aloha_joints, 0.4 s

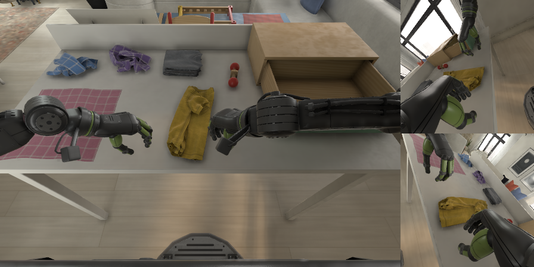R joints 86 44 -97 132 49 -64 62, 389 -60 931, 0 0 -100, 81 58 1, 32, tips 15 23 124, 21 70 125, 4 71 125, -12 71 122, -27 73 109. L joints 55 72 -67 124 90 -45 -15, 381 176 919, 0 -15 -99, -49 86 -13, 34, tips 15 -21 124, 21 -69 125, 4 -70 125, -12 -71 122, -27 -73 109. Torso joints 416. Base. Head 0 54. Camera 95 1 1376, 59 0 -81, 0 -100 0
[0.965, 1.257, -1.163, 2.170, 1.578, -0.779, -0.266, 0.35, 0.015, -0.021, 0.124, 0.021, -0.069, 0.125, 0.004, -0.070, 0.125, -0.012, -0.071, 0.122, -0.027, -0.073, 0.109, 1.506, 0.767, -1.693, 2.296, 0.856, -1.113, 1.079, 0.33, 0.015, 0.023, 0.124, 0.021, 0.070, 0.125, 0.004, 0.071, 0.125, -0.012, 0.071, 0.122, -0.027, 0.073, 0.109, 0.416, 0.000, 0.000, 0.000, 0.000, 0.942]

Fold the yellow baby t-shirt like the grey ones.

[0.984, 1.187, -1.171, 2.200, 1.391, -0.808, 0.026, 0.33, 0.015, -0.022, 0.125, 0.021, -0.070, 0.125, 0.004, -0.070, 0.126, -0.012, -0.071, 0.122, -0.027, -0.074, 0.109, 1.459, 0.737, -1.680, 2.297, 0.785, -1.132, 1.179, 0.34, 0.015, 0.023, 0.124, 0.021, 0.070, 0.125, 0.004, 0.071, 0.125, -0.012, 0.072, 0.122, -0.027, 0.073, 0.109, 0.416, 0.000, 0.000, 0.000, 0.000, 0.941]
